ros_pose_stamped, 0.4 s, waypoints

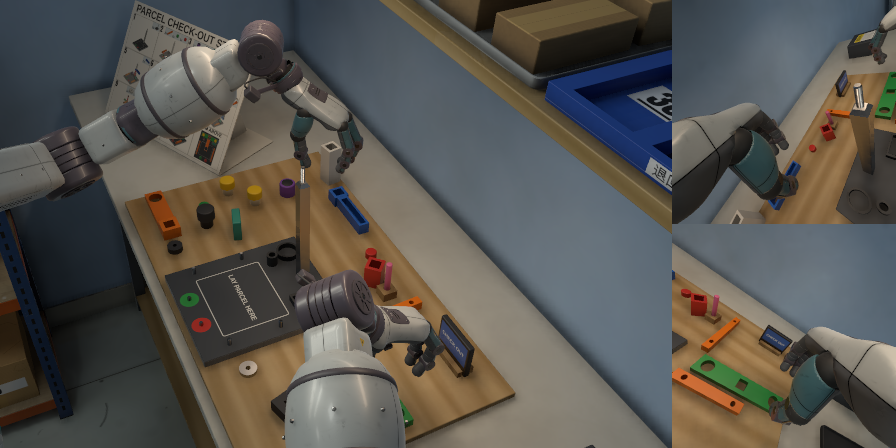R 703 -86 121, 2 -1 -100, 100 1 2, 57, tips 22 19 154, 30 97 155, 6 96 155. L 788 350 217, 2 -2 -100, -84 55 -3, 48, tips 22 -22 154, 30 -91 155, 6 -91 155. Base. Camera 268 -699 1057, 35 67 -65, 90 -44 3
right_pose: {position: {x: 0.7033, y: -0.0855, z: 0.1206}, orientation: {x: 0.704, y: 0.710, z: 0.006, w: 0.010}}
right_gripper: {position: 0.0571}
right_thumb: {thumb_x: 0.0216, thumb_y: 0.0190, thumb_z: 0.1535}
right_index: {index_x: 0.0297, index_y: 0.0966, index_z: 0.1549}
right_middle: {middle_x: 0.0059, middle_y: 0.0965, middle_z: 0.1545}
left_pose: {position: {x: 0.7883, y: 0.3498, z: 0.2171}, orientation: {x: -0.475, y: 0.880, z: -0.012, w: 0.006}}
left_gripper: {position: 0.0483}
left_thumb: {thumb_x: 0.0216, thumb_y: -0.0219, thumb_z: 0.1535}
left_index: {index_x: 0.0297, index_y: -0.0906, index_z: 0.1549}
left_middle: {middle_x: 0.0060, middle_y: -0.0907, middle_z: 0.1545}
base: {forward: 0.0000, left: 0.0000, turn_left: 0.000}

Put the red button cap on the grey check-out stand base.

right_pose: {position: {x: 0.7081, y: -0.0741, z: 0.0667}, orientation: {x: 0.704, y: 0.710, z: 0.010, w: 0.016}}
right_gripper: {position: 0.0513}
right_thumb: {thumb_x: 0.0215, thumb_y: 0.0213, thumb_z: 0.1535}
right_index: {index_x: 0.0297, index_y: 0.0944, index_z: 0.1548}
right_middle: {middle_x: 0.0059, middle_y: 0.0943, middle_z: 0.1545}
left_pose: {position: {x: 0.8259, y: 0.3055, z: 0.1400}, orientation: {x: -0.374, y: 0.927, z: -0.019, w: 0.010}}
left_gripper: {position: 0.0415}
left_thumb: {thumb_x: 0.0216, thumb_y: -0.0266, thumb_z: 0.1531}
left_index: {index_x: 0.0297, index_y: -0.0873, index_z: 0.1549}
left_middle: {middle_x: 0.0060, middle_y: -0.0882, middle_z: 0.1544}
base: {forward: -0.0001, left: 0.0002, turn_left: 0.000}
